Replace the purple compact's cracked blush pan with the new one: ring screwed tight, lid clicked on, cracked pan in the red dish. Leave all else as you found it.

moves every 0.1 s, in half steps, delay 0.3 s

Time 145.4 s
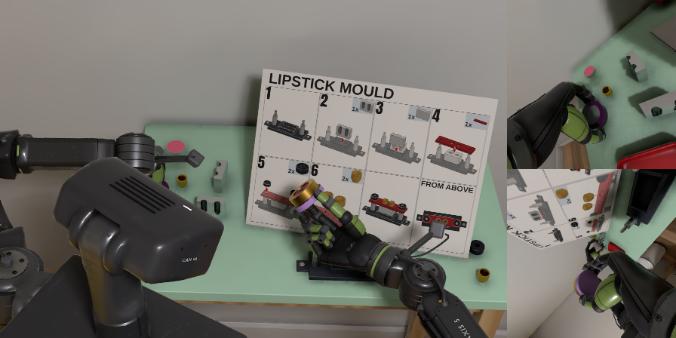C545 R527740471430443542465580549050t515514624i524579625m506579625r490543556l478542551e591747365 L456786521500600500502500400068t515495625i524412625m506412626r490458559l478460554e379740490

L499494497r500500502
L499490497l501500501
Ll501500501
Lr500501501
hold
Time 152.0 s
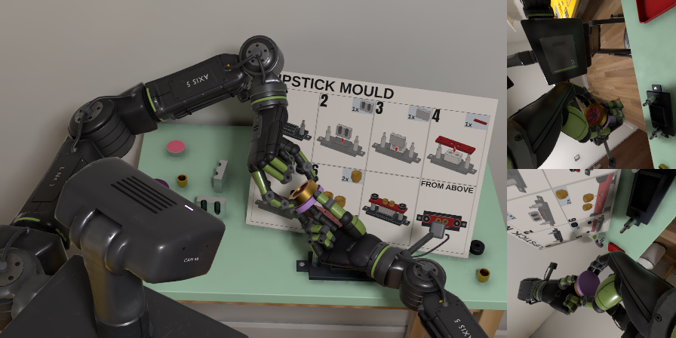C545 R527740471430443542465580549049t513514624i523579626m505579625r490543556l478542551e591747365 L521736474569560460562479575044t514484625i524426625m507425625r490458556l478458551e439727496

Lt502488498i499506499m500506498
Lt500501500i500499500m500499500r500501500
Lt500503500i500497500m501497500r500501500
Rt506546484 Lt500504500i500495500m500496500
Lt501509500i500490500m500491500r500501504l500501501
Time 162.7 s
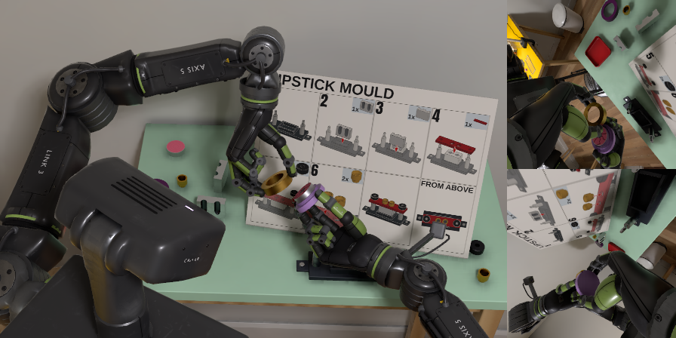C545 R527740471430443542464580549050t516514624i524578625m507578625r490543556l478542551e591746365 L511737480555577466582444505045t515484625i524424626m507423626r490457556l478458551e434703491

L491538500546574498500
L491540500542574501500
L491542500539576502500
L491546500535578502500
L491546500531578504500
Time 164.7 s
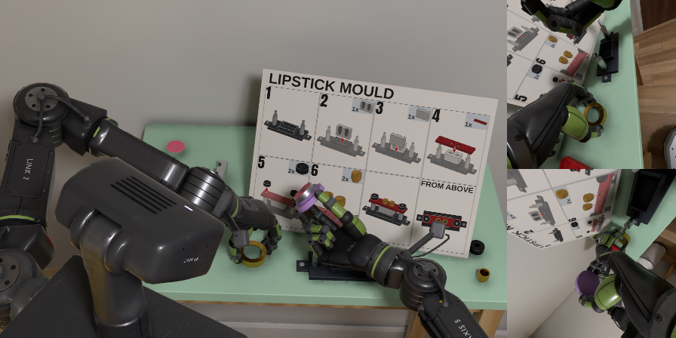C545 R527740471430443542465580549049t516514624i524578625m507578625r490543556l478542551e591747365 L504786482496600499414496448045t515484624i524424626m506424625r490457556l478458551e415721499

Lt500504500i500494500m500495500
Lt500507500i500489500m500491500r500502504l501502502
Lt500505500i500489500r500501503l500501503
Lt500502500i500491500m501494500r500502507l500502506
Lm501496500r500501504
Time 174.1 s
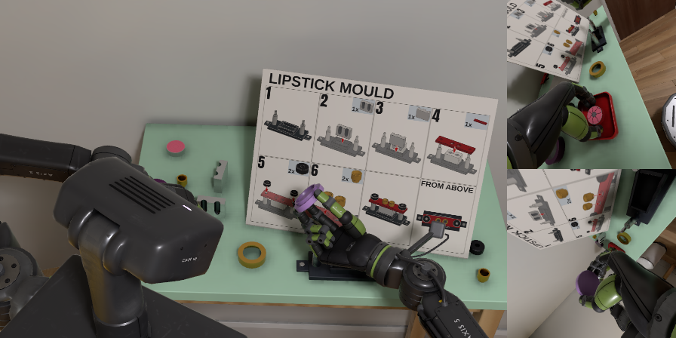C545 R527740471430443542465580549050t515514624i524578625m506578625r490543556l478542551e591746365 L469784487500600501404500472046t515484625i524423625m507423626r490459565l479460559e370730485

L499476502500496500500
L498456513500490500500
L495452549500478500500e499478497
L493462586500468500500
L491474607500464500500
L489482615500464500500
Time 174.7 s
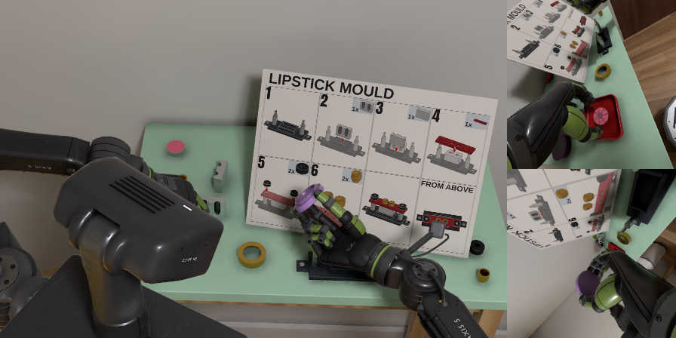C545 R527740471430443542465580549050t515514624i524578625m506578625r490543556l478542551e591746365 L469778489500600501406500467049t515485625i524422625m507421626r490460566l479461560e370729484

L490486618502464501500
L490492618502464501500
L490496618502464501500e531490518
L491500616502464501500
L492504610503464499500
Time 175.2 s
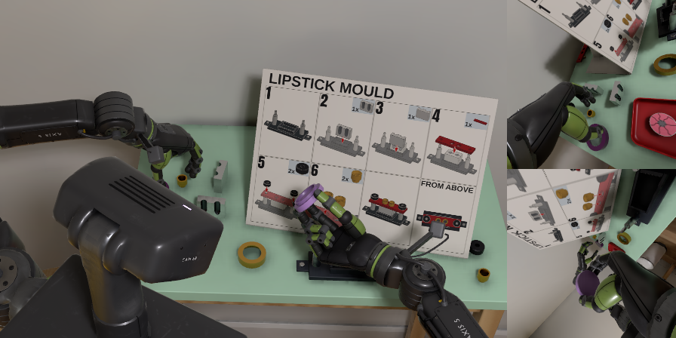C545 R527740471430443542465580549050t515514624i524578625m506578625r490543556l478542551e591746365 L467772520500600500422500438049t515485625i524421625m507421626r490460566l479461560e373726486

L492512597503466499500
L495522569503472499500
L496526543502480501500
L498518517502490501500
hold
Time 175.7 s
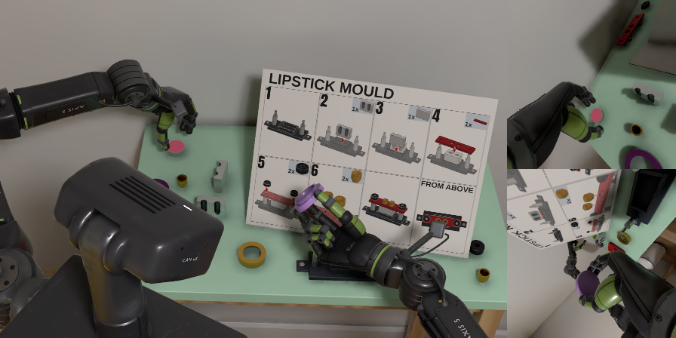C545 R527740471430443542465580549050t515514624i524578625m506578625r490543556l478542551e591747365 L465774549501600500446500416049t515485625i524421625m507421626r490460566l479461560e382725492

hold
hold
L498498499
hold
L498510499
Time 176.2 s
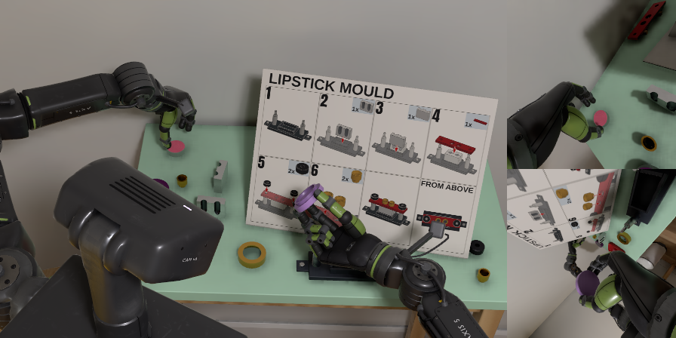C545 R527740471430443542465580549050t515514624i524578625m506578625r490543556l478542551e591747365 L464778553500600500451500413049t515485625i524421625m507421626r490460566l479461560e386726493

L498530499500498500500
L498538499
L498528499
L498518499
L499510497
L499504497
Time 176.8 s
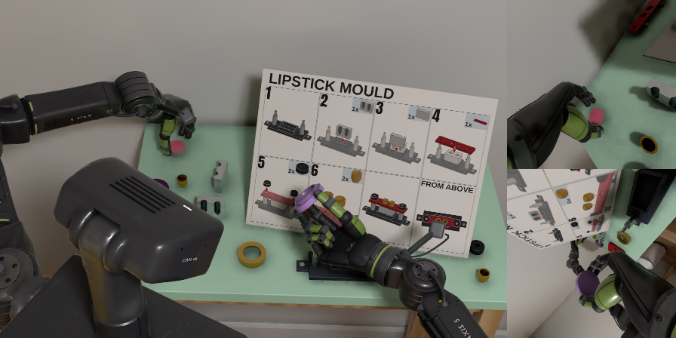C545 R527740471430443542465580549050t515514624i524578625m506578625r490543556l478542551e591747365 L464784553500600500452500412049t515485625i524421625m507421626r490460566l479461560e386728493

hold
hold
Lt500494500i500510500m500511500
hold
Lt500494500i500506500m500506500
Lt500495500i500503500m500502500
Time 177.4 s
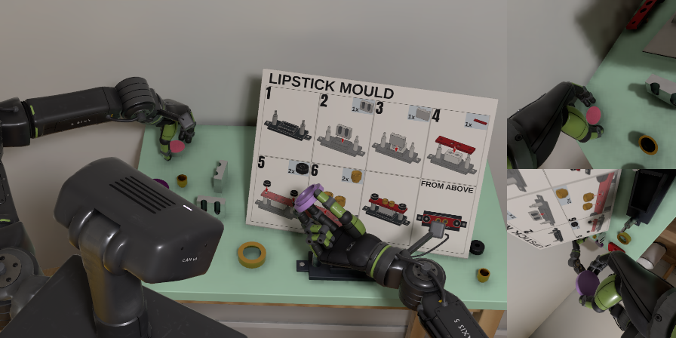C545 R527740471430443542465580549050t515514624i524578625m506578625r490543556l478542551e591747365 L464786553500600500452500412049t515485625i524421625m507421626r490460566l479461560e386730493

Lt500497499m500503499
Lt501493498i499504499m500505498r500500498l500500498
Lt501489497i499506498m499507497r500500497l501500497
Lt501489498r500500497
Lt500489498m500507498r500500497l501499497
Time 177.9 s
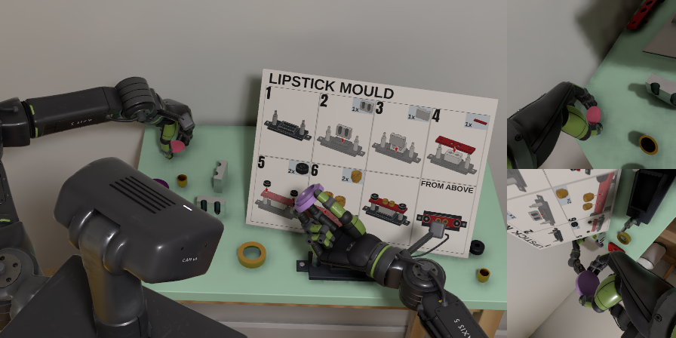C545 R527740471430443542465580549050t515514624i524578625m506578625r490543556l478542551e591747365 L464786553500600500452500412035t515480625i524431626m507430626r490460566l479461560e386730493

Lm500506499r500500497
Lr500500497l500500498
Lr500500497l500500498
hold
Lr500499497l500499498
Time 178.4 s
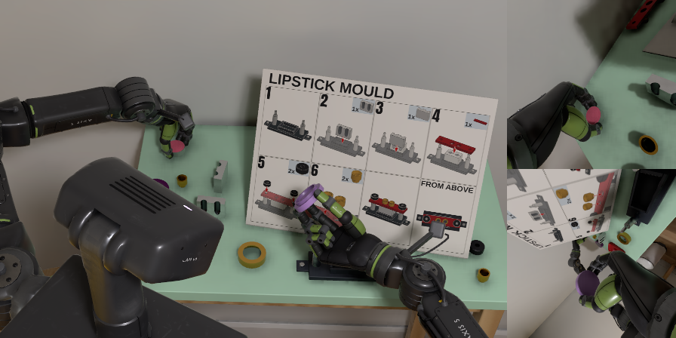C545 R527740471430443542465580549050t515514624i524578625m506578625r490543556l478542551e591747365 L464786553500600500452500412033t515479624i523432625m506431625r490460561l479460555e386730493

hold
L501496498
Lr499499499l500499499
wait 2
L499478497r500499499
L504454493497502496500
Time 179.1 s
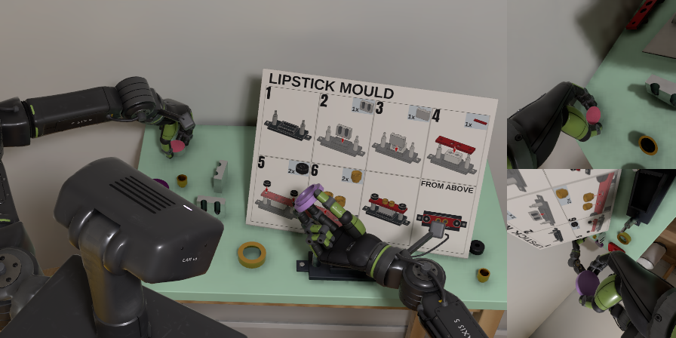C545 R527740471430443542465580549050t515514624i524578625m506578625r490543556l478542551e591747365 L464786553500600500452500412033t515479624i523432625m506431625r490459557l478459552e386730493

L515430474493506487500e487474491
L526418453490508479500
L538416434487510476500
L547420423487510473500
L553426417489510472500
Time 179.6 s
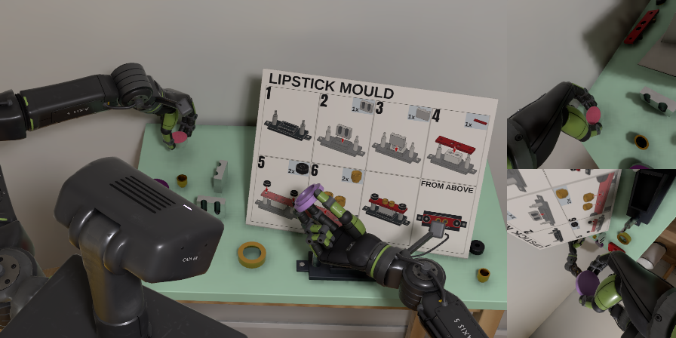C545 R527740471430443542465580549050t515514624i524578625m506578625r490543556l478542551e591747365 L467775549506600497450501413033t515479624i523432625m506431625r490458556l478459551e385727493

L556432411488510474500
L556436410488510474500
L556440410489510472500
L557444408489510472500e503486499
L557446408490510470500
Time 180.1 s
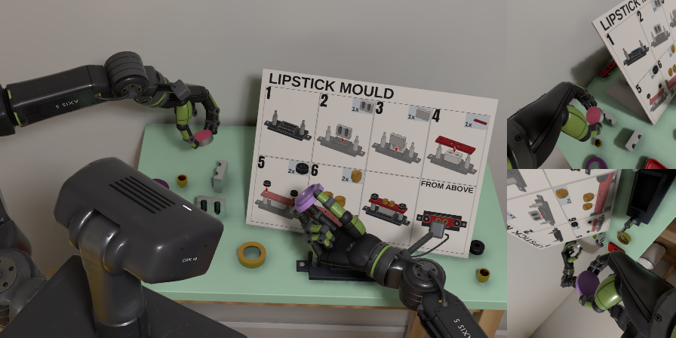C545 R527740471430443542465580549050t515514624i524578625m506578625r490543556l478542551e591747365 L481755527529594485443505418033t515479624i523432625m506431625r490458556l478459551e381723490

L559448409490510470500
L562452408490510470500
Rt506546484i497474493 L563454406490510470500
L563460406493508470500
L563468411493508470500
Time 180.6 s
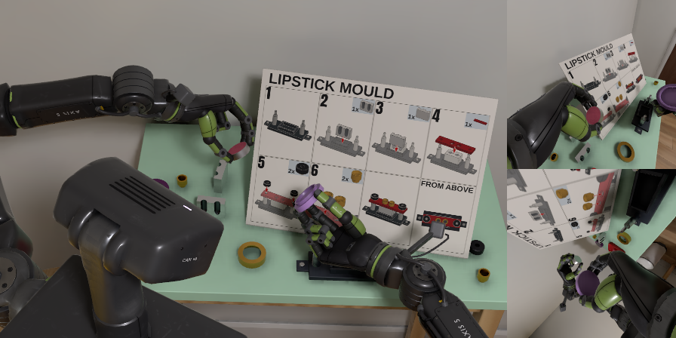C545 R527740471430443542465580549050t515514624i524578625m506578625r490543556l478542551e591746365 L498740502551582473438514423033t515479624i523432625m506431625r490458556l478459551e382720491

L560478420492508471500e545506518
Rt502547485m500478493 L549494442494506477500
L536506464496502485500
L518506482497500492500
hold
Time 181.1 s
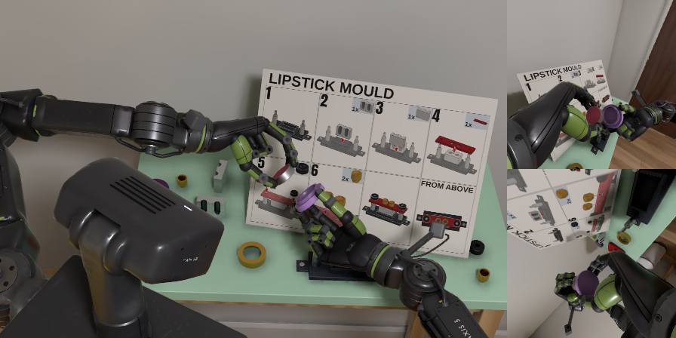C545 R527740471430443542465580549049t518513625i524578625m506577625r490543556l478542551e591746365 L516732479568564463437526427033t515479624i523432625m506431625r490458556l478459551e392720495

hold
hold
hold
hold
L497500501
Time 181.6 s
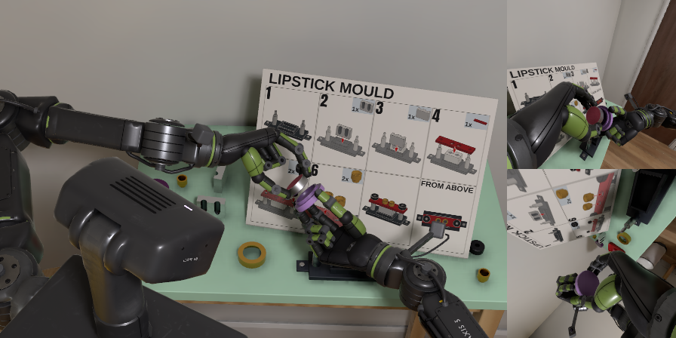C545 R527740471430443542465580549050t516513625i524578625m506577625r490543556l478542551e591746365 L519733475571560462438528427033t515479624i523432625m506431625r490458556l478459551e398724497

hold
Lt499489498m500507497r500499500
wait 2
L504500497501502503500
L508502493
L511504492501502503500
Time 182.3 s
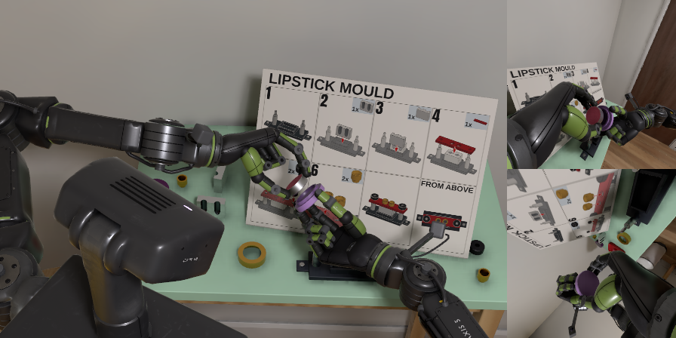C545 R527740471430443542465580549050t516513625i524578625m506577625r490543556l478542551e591746365 L519733476571560462438528427033t514479624i523432625m506431625r490457556l478459551e397724497

L511506492
L508506493
Rt503547484i497476494 L506506492
L503502495
hold
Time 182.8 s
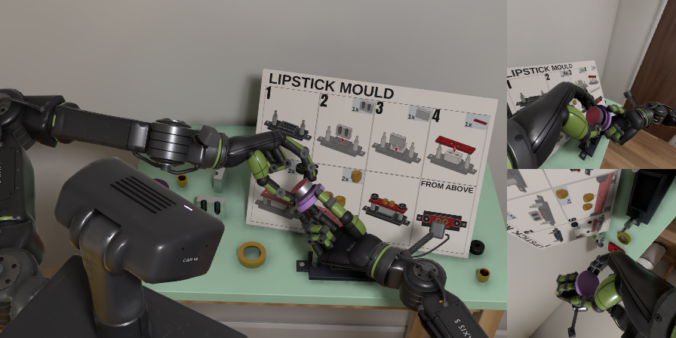C545 R527740471430443542465580549050t516513625i524578625m506577625r490543556l478542551e591746365 L522734474569561462436527428033t514479624i523432625m506431625r490457556l478459551e400723497

L499500497t501489499m500506499
hold
Lt501491499i500503500m500505499
Lt500497499i500501500m500502499
Lt500501500i500499500m500499500
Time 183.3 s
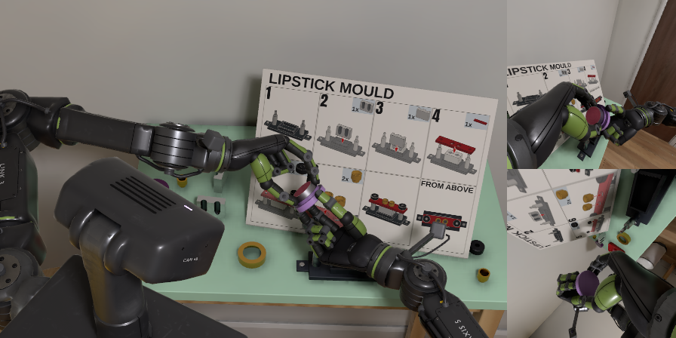C545 R527740471430443542465580549050t515513625i524578625m506578625r490543556l478542551e591746365 L523735474569561462436527428033t514480624i523432625m506432625r490457556l478459551e402724498

Lt500503500i500497500m500497500
Lt500504500i500494500m500494500
Lt501505499i500492500m500490500r500501502l500501501
Lt501504500m500490501r500502506l501502506
Lt501500500m500495501r500501504
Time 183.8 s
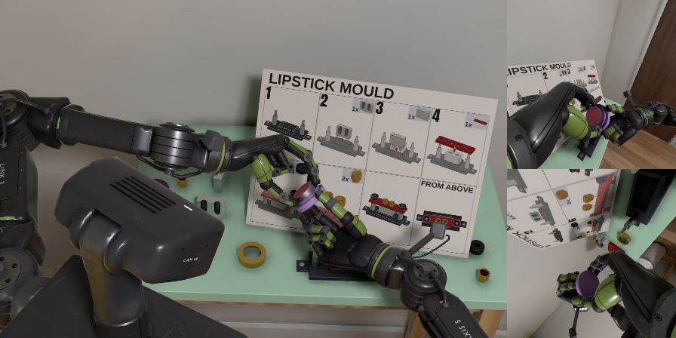C545 R527740471430443542465580549050t515513625i524578625m506578625r490543556l478542551e591747365 L523735474569561462436527428036t514482624i524431625m506431624r490457556l478459551e402724498

Li500498500m500500501l500501502
Lr500500502l500500502
L496494500t500505500i500493500m500495500
L480482508501500503500t500507500i500492500m500493500
L464476518507502508500r500500502l500500502
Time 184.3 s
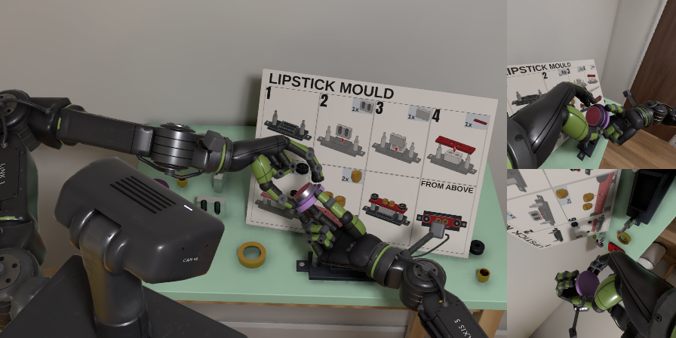C545 R527740471430443542465580549050t515513625i524578625m506578625r490543556l478542551e591746365 L523736474569561462436527428048t515485624i524423625m506421625r490459561l478461556e402724498

L448498523521504526500m500497500
L441532524534508544500r500500502
L450566520538512553500e495458488
L463592511536512554500r500501501l501500500e521470497
L476606504535512551500r500501501e542484505
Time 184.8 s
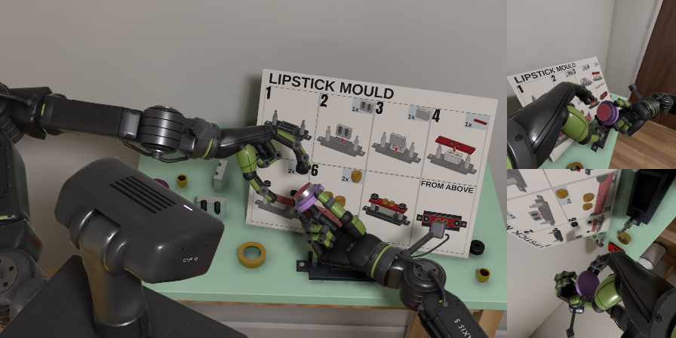C545 R527740471430443542465580549050t515513625i524578625m506578625r490543556l478542551e591746365 L514735478559574467431525432062t515492624i524415625m506415625r490459564l478461559e396719495

L482608500532510547500e554490509
L487602498527508540500e560498510
L493592496520508532500e558504509
L495574497513506522500
L496552498509502513500
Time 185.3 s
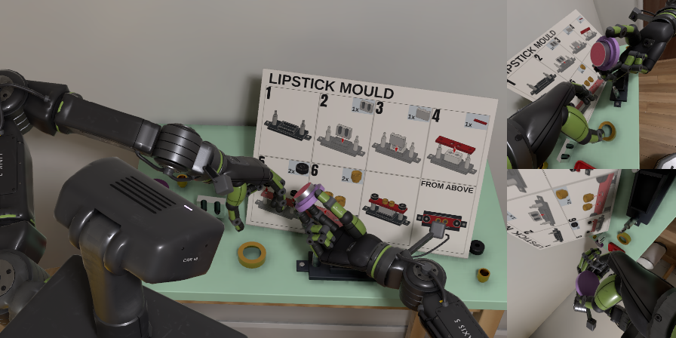C545 R527740471430443542464580549050t515513625i524578625m506578625r490543556l478542551e591747365 L505763481515598492417508445063t515492624i524415625m506414625r490460566l479461559e402712495

L498528499
hold
hold
hold
hold
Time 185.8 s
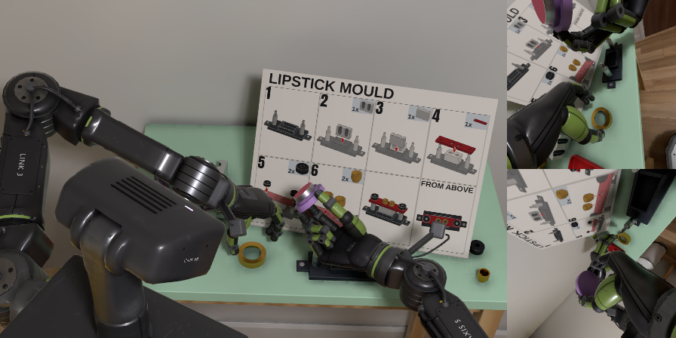C545 R527740471430443542464580549050t515513625i524578625m506578625r490543556l478542551e591747365 L504778482500600500414500448063t515492624i524415625m506414625r490460566l479461559e413714497

L496518498
L496536498
L496536498500502500500
L498524499
L498514499500500500500
L496506498
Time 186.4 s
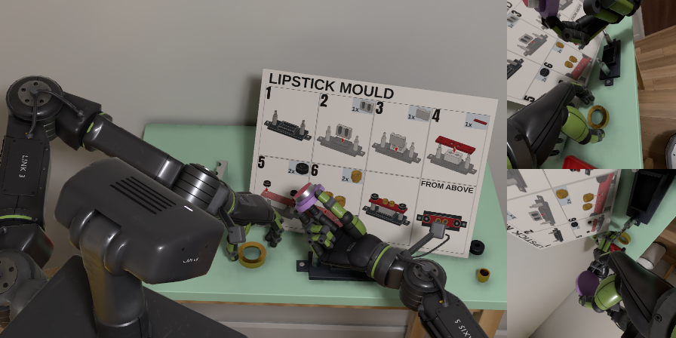C545 R527740471430443542465580549050t515513625i524578625m506578625r490543556l478542551e591747365 L504783481500600500414500448063t515492624i524415625m506414625r490460566l479461559e413717498

L496502498
L498500499
hold
Lt500493500i500507500m500506500
Lt500488500i500512500m500512500
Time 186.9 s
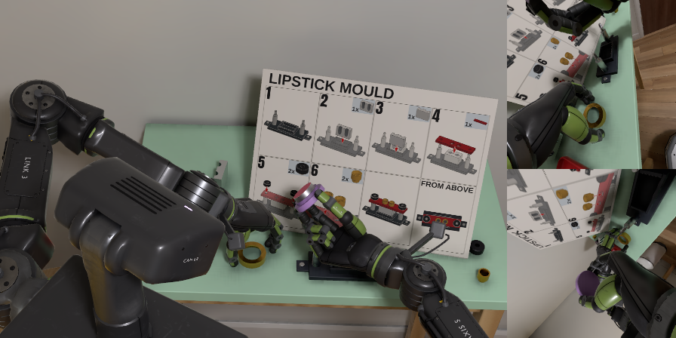C545 R527740471430443542465580549050t515513625i524578625m506578625r490543556l478542551e591747365 L504786481500600500414500449063t515492624i524415625m506414625r490460566l479461559e414719498

Lt500497500i500501500m500501499
Lt501491499i500504500m500504499r500500499l500500499
Lt501483497i499507499m500507498r500500497l500500497
Lt502477496i499512499m500511498
Lm500511498r500500497l501500497
Lt502478495i499512498m500513497r500500497
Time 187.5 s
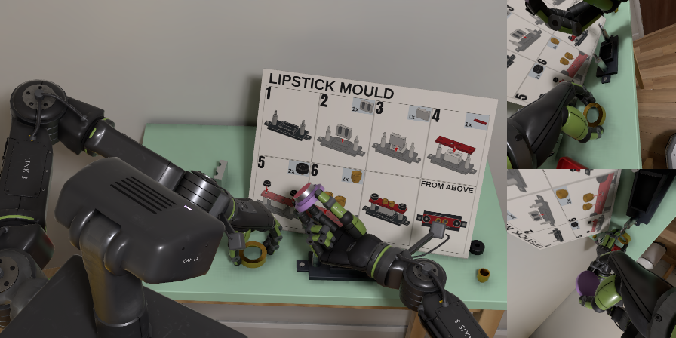C545 R527740471430443542465580549050t515513625i524578625m506578625r490543556l478542551e591747365 L504786481500600500414500449049t515484624i524421625m506420625r490460566l479461559e414719498

Lr500500497l501499498
Lt501478495r500500497l500500498
Lr500500497l500500498
L498494499
L498478499498496499500m499512497r500499498l500499498
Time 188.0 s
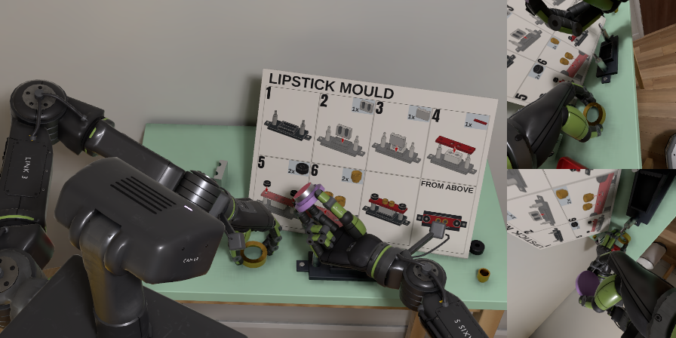C545 R527740471430443542465580549050t515513625i524578625m506578625r490543556l478542551e591747365 L504786481500600500414500449045t515482624i524423625m507422625r490460561l479460555e414719498

L497458501497486496500
Rt502547484 L497442501495464493500
L498434499490440488500r499499499l500499499e513466493
L501434498485426486500e525462490
L501438498482422487500e530462488
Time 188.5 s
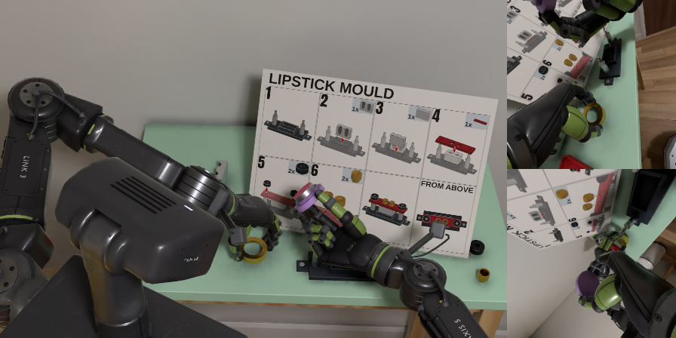C545 R527740471430443542464580549050t515513625i524578625m506578625r490543556l478542551e591747365 L504782481501600499417500445045t515482624i524423625m506422625r491459557l479460552e413717498

L502440501479420487500r500498499e536464487
Rt506546485m500477492 L502444501476420490500e536468487
L502446501473422491500e534472486
L503448499470424494500e531476487
L503450499467424495500e529478487
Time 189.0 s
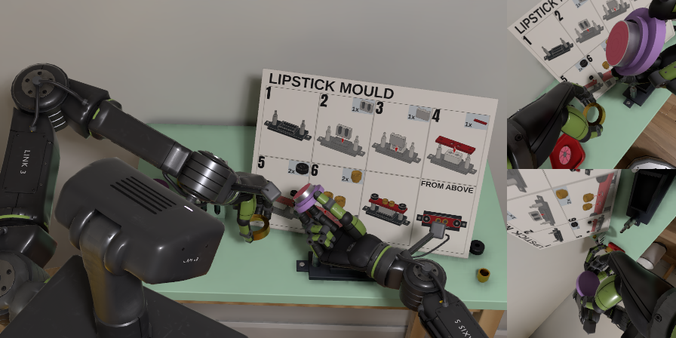C545 R527740471430443542464580549050t513513624i524578625m506578625r490543556l478542551e591747365 L505765481517598490468496405045t515482624i524423625m506422625r490458556l478459551e419708495

L503454499464424496500
Rt506547484m499477492 L503456499462426496500
L504456497460428500500
L504458497457430501500
L505458498454432502500
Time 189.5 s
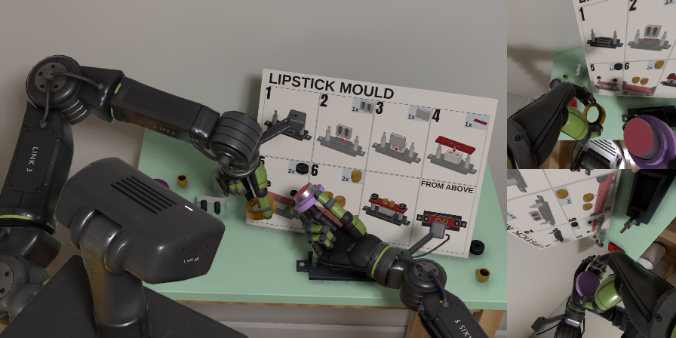C545 R527740471430443542464580549050t513513624i524578625m507578625r490543556l478542551e591746365 L507752481534592480537467413045t515482624i524423625m506422625r490457556l478459551e427701491

L504462500452434503500
L505464498449434504500
L506468496446438504500
L507470495444440505500e504514506
L510472494442442509500
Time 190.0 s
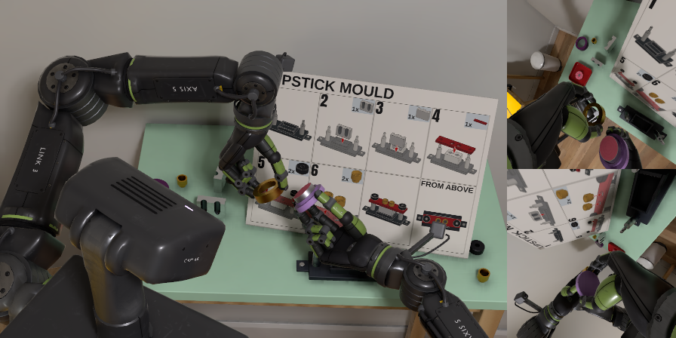C545 R527740471430443542464580549050t514513624i524578625m506578625r490543556l478542551e591746365 L509740480550582471578443473045t515482624i524423625m506422625r490457556l478459551e432701490

L510476494441444511500
L513484493442448509500
L513492491447456507500
L515502487462470505500
L515510487476482504500
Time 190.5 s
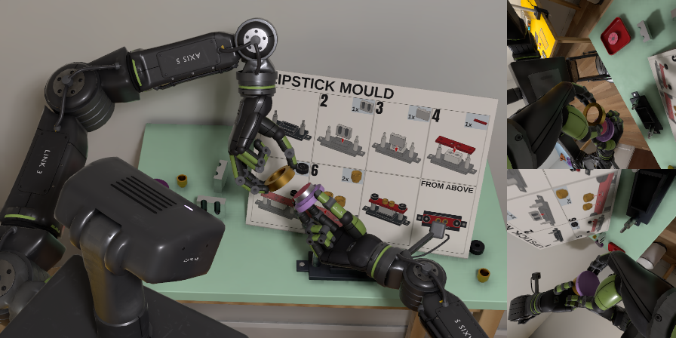C545 R527740471430443542465580549050t514513624i524578625m506578625r490543556l478542551e591746365 L513732479563568463576456548045t515482624i524423625m506422625r490457556l478459551e433706492

Rt506547484 L511508492488492501500
L502502496
L496498498500500500500
hold
L498498499
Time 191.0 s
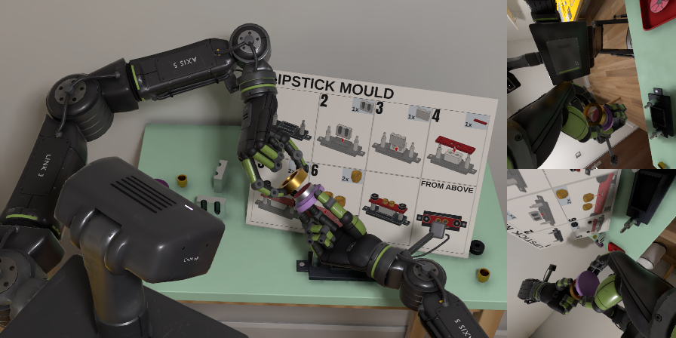C545 R527740471430443542464580549050t515513624i524578625m506578625r490543556l478542551e591746365 L518732476570559460561479576045t515482624i524423625m506422625r490457556l478459551e432714495

L504504497501500498500
L508508493501498498500
L509510491
L511510492
L511510492
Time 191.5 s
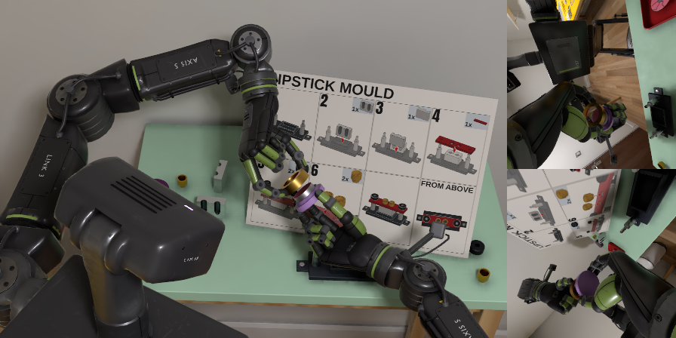C545 R527740471430443542465580549050t516513625i524578625m506577625r490543556l478542551e591746365 L518733476570559460561479576045t515482624i524423625m506422625r490457556l478459551e432714495

L508508493501500498500
L503504495
hold
hold
L499500497533526483500
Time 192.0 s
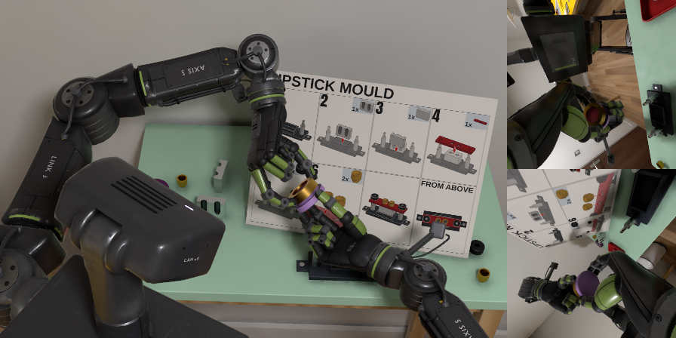C545 R527740471430443542464580549050t516513625i524578625m506577625r490543556l478542551e591746365 L522736474571559461560479577045t515482624i524424625m505422625r490457556l478459551e434715495

L501500498564554465500
L501498498580568457500t500477495i498511498m502511497e502452483
L498498499583570454500
L497498501586572454500
L497498501586572454500
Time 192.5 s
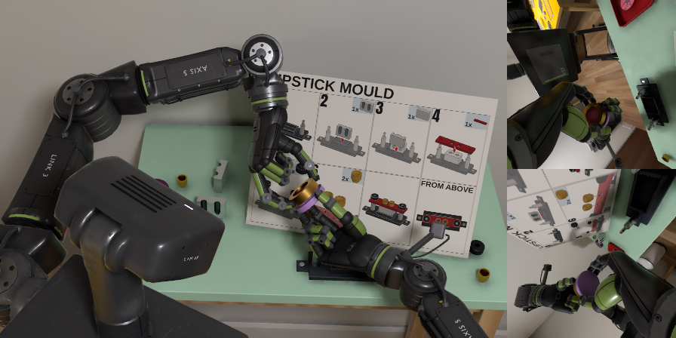C545 R527741471430443542465580549050t516513625i524578625m506577625r490543556l478542551e591746365 L522736474571559461569454557045t515482624i524424625m505422625r490457556l478459551e436712494

L497500501586572454500
L498500499583570454500
L498500499583570454500
L498500499586570454500e436518511
L498500499584570453500
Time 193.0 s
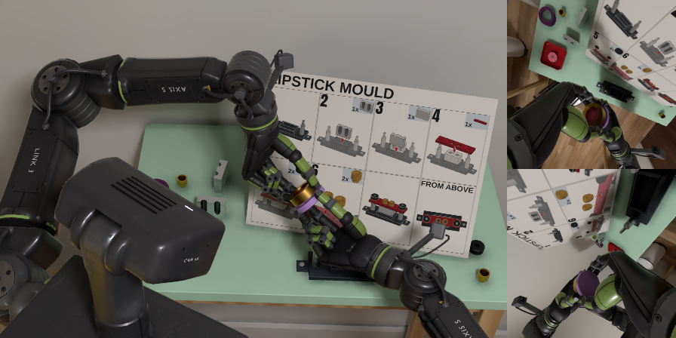C545 R527741471430443542465580549050t516513625i524578625m506578625r490543556l478542551e591747365 L523736474571559461544420459045t514483624i524424625m507422625r490457556l478459551e427704493

L498500499584570453500
L498500499584570453500
Rt503547484 L496500498583570454500e436562508
L496500498579566454500
L496500498570560459500t501482497i499508499m500508499
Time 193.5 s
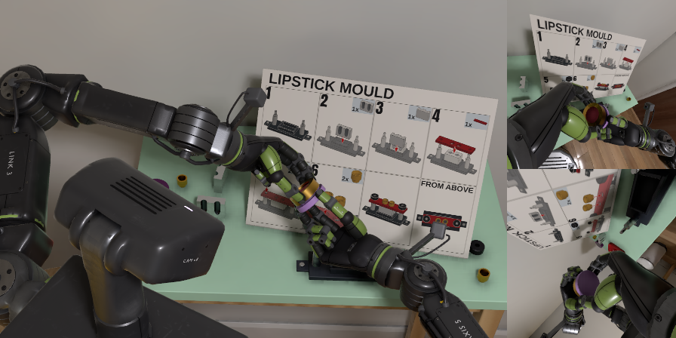C545 R528740471430443542465580549050t517513625i524578625m506578625r490543556l478542551e591747365 L523735474570559461469475408045t514483624i524424625m507422625r490457556l478459551e410711496

L496500500544536475500t500494500i499503500m500503500
L499500502516512490500t500501500i500499500m500499500
Lt500503500i500497500m500497500
L500500500t499504500i500495500m500495500
Lt500506500i500494500m500494500r500502504l500500503
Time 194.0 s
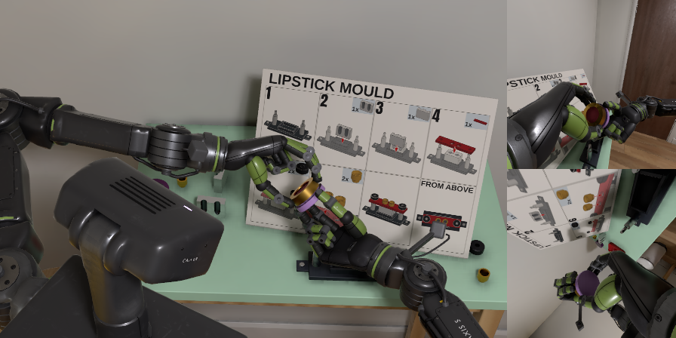C545 R527740471430443542465580549050t516513625i524578625m506578625r490543556l478542551e591747365 L522735473570560461430545445046t514484624i524424625m507422625r490457556l478459551e398723497

Lm500498500r500501503l500501503
Lt501502500r500502506l501502506
L498498499495496502500t501499500m499501500r500500504l500501503
Rt502547484i498476494 L498496499469474518500r500500504l500500503e511482501
L496494500437450536500t500499500r500500502l500500502
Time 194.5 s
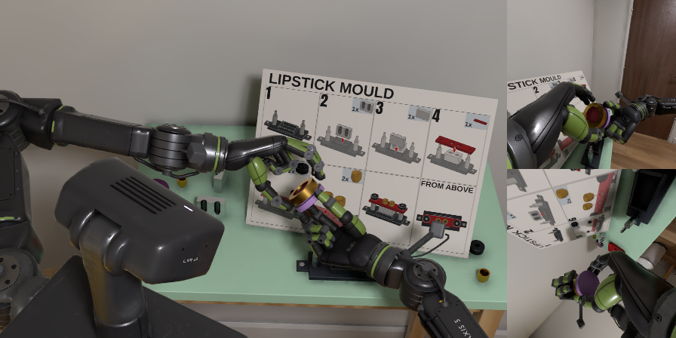C545 R527740471430443542465580549050t516513625i524578625m506578625r490543556l478542551e591747365 L523735474570560461430546446058t514490624i524418625m507416625r490458558l478459553e398724497

L496496500424436545500r500500502
L497500501420430547500r500500502e560432492
L499498502418428548500l501500501
L497498501418428548500r500501501
Rt506546484 L496500500418430548500r500501501
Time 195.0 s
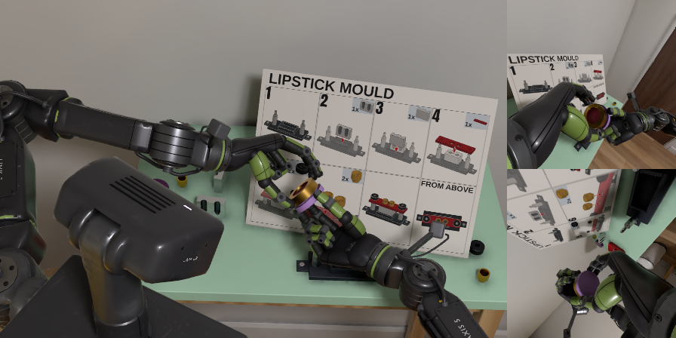C545 R527740471430443542465580549049t514513624i525578625m507578625r490543556l478542551e591746365 L522735474570559460447505415058t515490624i524417625m506417625r490459564l478460558e403717497

L496500500418430548500l500501501e566466484
L496498498418430548500
L496498498418430548500
L496500498418430548500
L496500498419430546500
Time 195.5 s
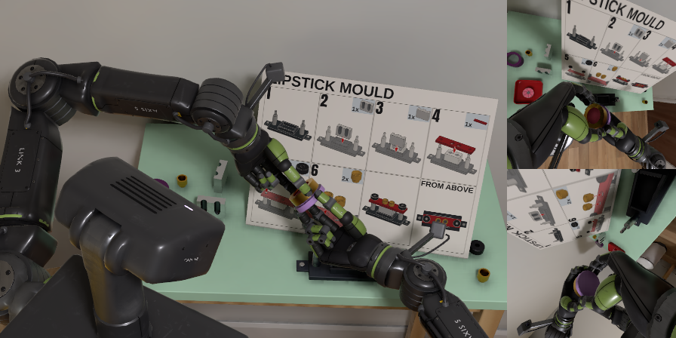C545 R527740471430443542464580549049t515513624i525578625m507578625r490543556l478542551e591746365 L522736475570559460521430432058t515490624i524417625m506417625r490460566l479461559e421704493

L497500496417430546500
L497500496419430546500t500495500i500506500m500505500
L497500496422434544500e511536510
L497500496431442539500t500495500m500505500
L496500498457464523500t500501500i500505500m500505500
